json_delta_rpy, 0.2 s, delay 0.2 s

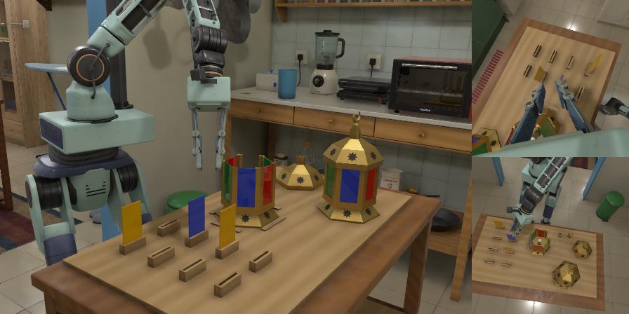R 521 68 197, 39 -28 -88, -59 -80 -1, 28. Camera 1311 -483 480, -75 60 -28, 62 79 2

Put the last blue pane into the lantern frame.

{"arm": {"position": {"x": 0.2, "y": -8.4, "z": -6.6}, "rotation": {"roll": 0.1, "pitch": 0.0, "yaw": -8.2}}}
